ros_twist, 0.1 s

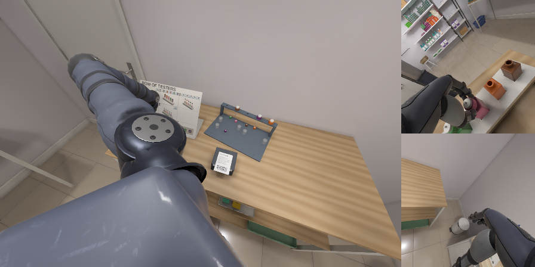R 352 -437 525, 0 0 -100, 100 0 0, 96, tips 15 -12 123, 21 106 124, 4 106 125, -13 107 122, -28 104 102. L 37 641 113, -2 0 -100, 81 59 -2, 20, tips 15 -28 124, 24 -62 126, 6 -63 125, -10 -43 56, -22 -41 51. Base. Head 63 51. Camera 85 68 725, 29 56 -77, 89 -46 0

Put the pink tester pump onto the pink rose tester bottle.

right_twist: {linear: {x: 0.000, y: 0.000, z: 0.000}, angular: {x: 0.00, y: 0.00, z: 0.00}}
right_gripper: {position: 0.096}
right_thumb: {thumb_x: 0.000, thumb_y: 0.000, thumb_z: 0.000}
right_index: {index_x: 0.000, index_y: 0.000, index_z: 0.000}
right_middle: {middle_x: 0.000, middle_y: 0.000, middle_z: 0.000}
right_ring: {ring_x: 0.000, ring_y: 0.000, ring_z: 0.000}
right_little: {little_x: 0.000, little_y: 0.000, little_z: 0.000}
left_twist: {linear: {x: 0.006, y: 0.005, z: -0.001}, angular: {x: -0.01, y: 0.01, z: -2.10}}
left_gripper: {position: 0.005}
left_thumb: {thumb_x: 0.000, thumb_y: 0.000, thumb_z: 0.000}
left_index: {index_x: 0.000, index_y: 0.000, index_z: 0.000}
left_middle: {middle_x: 0.000, middle_y: 0.000, middle_z: 0.000}
left_ring: {ring_x: 0.000, ring_y: 0.000, ring_z: 0.000}
left_little: {little_x: 0.000, little_y: 0.000, little_z: 0.000}
cmd_vel: {linear: {x: 0.000, y: 0.000}, angular: {z: 0.00}}
head: {pan: 0.00, tilt: 0.00}
